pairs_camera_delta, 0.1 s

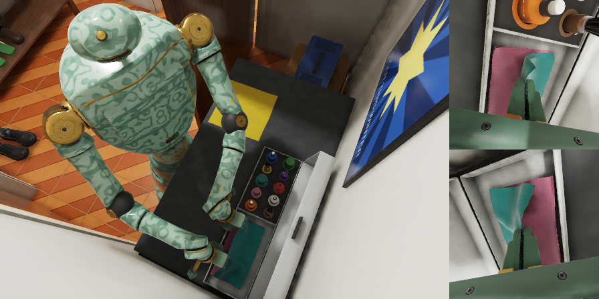R 0 412 1154, 43 49 76, -79 -19 58, 2. L 61 290 1201, 43 49 76, 80 19 -57, 2. Base. Camera 1299, -5 -36 -93

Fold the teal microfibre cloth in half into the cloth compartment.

R: position x=-7 y=+1 z=+12 rotation rx=+1.2 ry=-3.0 rz=+1.1 grip=+1 | L: position x=-9 y=+1 z=+13 rotation rx=+1.2 ry=-3.0 rz=+1.1 grip=+1 | base forward=+0 left=+0 turn_left=+0.0
